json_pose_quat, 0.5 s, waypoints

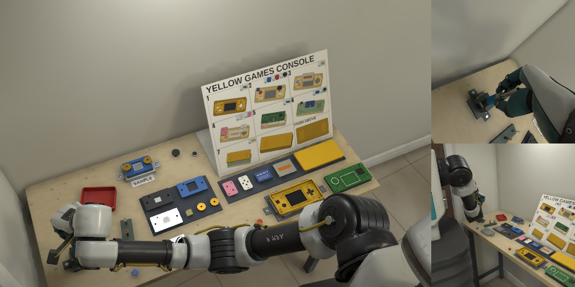R 562 -428 935, -1 0 -100, 66 -75 -1, 7, tips 18 36 124, 24 59 126, 5 58 124, -9 41 58, -21 40 52. Base. Camera 361 111 1993, -16 -57 -80, -97 22 4
{"arm": {"position": [0.562, -0.428, 0.935], "rotation": [0.002, -0.936, -0.352, 0.003], "gripper": 0.007, "thumb": [0.018, 0.036, 0.124], "index": [0.024, 0.059, 0.126], "middle": [0.005, 0.058, 0.124], "ring": [-0.009, 0.041, 0.058], "little": [-0.021, 0.040, 0.052]}, "base": [0.000, 0.000, 0.000]}

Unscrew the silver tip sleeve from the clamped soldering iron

{"arm": {"position": [0.562, -0.429, 0.935], "rotation": [0.002, -0.669, -0.743, -0.001], "gripper": 0.000, "thumb": [0.014, 0.060, 0.114], "index": [0.021, 0.043, 0.119], "middle": [0.005, 0.051, 0.121], "ring": [-0.010, 0.043, 0.056], "little": [-0.021, 0.042, 0.051]}}
